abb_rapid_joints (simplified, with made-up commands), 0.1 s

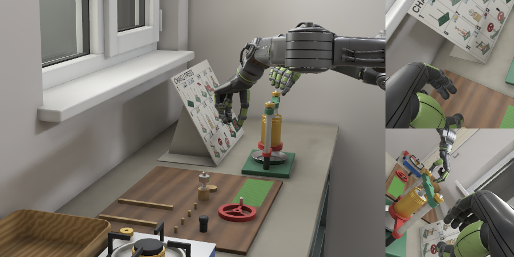R joints 54 31 -33 63 116 -84 -85, 554 -132 208, 11 59 -80, -15 80 58, 30, tips 15 25 124, 21 69 125, 4 70 125, -12 70 122, -28 72 109. L joints 106 71 -113 118 67 -51 41, 476 284 191, 1 1 -100, -97 25 -1, 31, tips 15 -24 124, 24 -71 125, 6 -70 125, -10 -40 64, -22 -39 58. Torso joints 407. Base. Camera -394 1657 588, 57 -78 -25, -80 -60 2
T_ROB_R: MoveAbsJ [53.5,30.7,-32.5,63.3,115.9,-83.6,-84.8], v10, fine, tool0;
T_ROB_R: g_MoveTo 29.9;
T_ROB_R: Set_thumb [15.1,24.5,124.3];
T_ROB_R: Set_index [21.1,69.3,125.2];
T_ROB_R: Set_middle [4.1,69.7,125.2];
T_ROB_R: Set_ring [-12.4,70.1,121.8];
T_ROB_R: Set_little [-27.7,72.0,109.2];
T_ROB_L: MoveAbsJ [106.4,71.3,-112.8,117.7,66.7,-50.6,41.3], v10, fine, tool0;
T_ROB_L: g_MoveTo 31.5;
T_ROB_L: Set_thumb [15.4,-23.8,124.3];
T_ROB_L: Set_index [23.6,-70.7,125.1];
T_ROB_L: Set_middle [6.2,-69.8,125.0];
T_ROB_L: Set_ring [-9.8,-40.3,63.8];
T_ROB_L: Set_little [-21.6,-39.3,58.0];
Set_torso [407.0];
Set_base [0.0,0.0,0.0];

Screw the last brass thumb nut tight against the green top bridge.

T_ROB_R: MoveAbsJ [53.5,30.8,-32.5,63.5,115.9,-83.6,-84.7], v10, fine, tool0;
T_ROB_R: g_MoveTo 30.4;
T_ROB_R: Set_thumb [15.1,24.7,124.3];
T_ROB_R: Set_index [21.2,70.0,125.0];
T_ROB_R: Set_middle [4.4,69.9,125.0];
T_ROB_R: Set_little [-27.7,71.9,109.2];
T_ROB_L: MoveAbsJ [110.0,64.0,-111.8,117.6,75.0,-50.4,34.8], v400, fine, tool0;
T_ROB_L: g_MoveTo 32.4;
T_ROB_L: Set_thumb [14.3,-23.3,124.4];
T_ROB_L: Set_index [23.7,-70.6,125.3];
T_ROB_L: Set_middle [6.2,-70.9,125.1];
T_ROB_L: Set_ring [-9.9,-40.4,65.8];
T_ROB_L: Set_little [-21.5,-39.3,59.7];
Set_base [-0.1,0.0,0.0];
